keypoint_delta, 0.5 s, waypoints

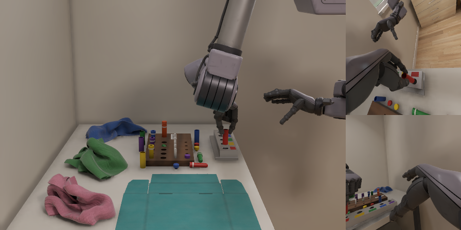R 361 401 1618, -89 44 -6, -36 -62 70, 96, tips 15 -12 123, 26 105 124, 5 106 125, -16 106 122, -40 102 103. L 171 438 1472, 0 100 0, -83 0 -56, 4, tips 14 -33 124, 22 -60 125, 5 -45 63, -12 -42 56, -28 -40 51. Base. Camera 533, 0 25 97, 100 0 0

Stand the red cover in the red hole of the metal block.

R500500500t500500500i500500500r500500500 L500505501503501502496501497t502490497i499510497m500500500r500500500l500501500
